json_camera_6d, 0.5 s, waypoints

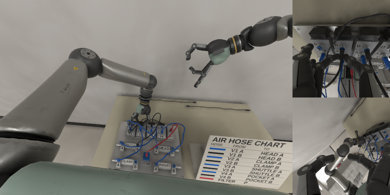R 192 -153 448, -74 20 64, 38 91 15, 30, tips 0 -25 129, 23 102 129, 0 23 131, -23 102 129. L -32 173 656, -14 91 38, 98 19 -8, 6, tips 0 13 143, 23 -78 145, 0 -10 146, -23 -78 145. Base. Head 6 49. Camera 1556, 0 -65 -76
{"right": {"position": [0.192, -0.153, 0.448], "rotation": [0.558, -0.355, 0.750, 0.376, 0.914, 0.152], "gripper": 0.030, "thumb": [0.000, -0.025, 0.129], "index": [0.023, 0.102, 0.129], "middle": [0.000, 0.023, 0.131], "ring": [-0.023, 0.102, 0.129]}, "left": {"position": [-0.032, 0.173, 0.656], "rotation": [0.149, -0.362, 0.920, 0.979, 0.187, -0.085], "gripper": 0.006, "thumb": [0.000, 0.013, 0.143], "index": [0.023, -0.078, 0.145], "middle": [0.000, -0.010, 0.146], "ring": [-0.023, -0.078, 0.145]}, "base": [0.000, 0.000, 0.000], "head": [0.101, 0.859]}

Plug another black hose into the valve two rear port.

{"right": {"position": [0.192, -0.153, 0.449], "rotation": [0.559, -0.353, 0.750, 0.376, 0.915, 0.150], "gripper": 0.030, "thumb": [0.000, -0.025, 0.129], "index": [0.023, 0.102, 0.129], "middle": [0.000, 0.022, 0.130], "ring": [-0.023, 0.102, 0.129]}, "left": {"position": [-0.032, 0.178, 0.662], "rotation": [0.149, -0.363, 0.920, 0.979, 0.187, -0.085], "gripper": 0.000, "thumb": [0.000, -0.009, 0.131], "index": [0.023, -0.078, 0.145], "middle": [0.000, 0.026, 0.123], "ring": [-0.023, -0.079, 0.145]}, "base": [0.000, 0.000, 0.000], "head": [0.102, 0.856]}
